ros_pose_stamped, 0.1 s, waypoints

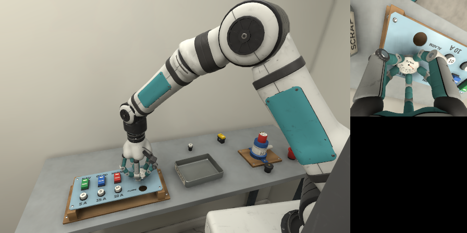R 434 384 69, -1 -1 -100, 39 92 -1, 43, tips 0 -28 144, 28 -9 145, 17 24 146, -18 25 145, -30 -11 146. Base. Camera -136 349 590, 88 -15 -46, -15 -99 2
pose: {position: {x: 0.4336, y: 0.3840, z: 0.0685}, orientation: {x: -0.201, y: -0.980, z: 0.007, w: 0.002}}
gripper: {position: 0.0433}
thumb: {thumb_x: 0.0000, thumb_y: -0.0282, thumb_z: 0.1439}
index: {index_x: 0.0281, index_y: -0.0094, index_z: 0.1453}
middle: {middle_x: 0.0175, middle_y: 0.0240, middle_z: 0.1455}
ring: {ring_x: -0.0177, ring_y: 0.0254, ring_z: 0.1453}
little: {little_x: -0.0300, little_y: -0.0107, little_z: 0.1456}
base: {forward: 0.0000, left: 0.0000, turn_left: 0.000}

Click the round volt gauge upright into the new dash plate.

pose: {position: {x: 0.4338, y: 0.3854, z: 0.0691}, orientation: {x: -0.199, y: -0.980, z: 0.001, w: -0.001}}
gripper: {position: 0.0630}
thumb: {thumb_x: 0.0000, thumb_y: -0.0406, thumb_z: 0.1469}
index: {index_x: 0.0392, index_y: -0.0126, index_z: 0.1462}
middle: {middle_x: 0.0235, middle_y: 0.0328, middle_z: 0.1464}
ring: {ring_x: -0.0238, ring_y: 0.0323, ring_z: 0.1463}
little: {little_x: -0.0381, little_y: -0.0119, little_z: 0.1467}
base: {forward: 0.0003, left: 0.0002, turn_left: 0.000}
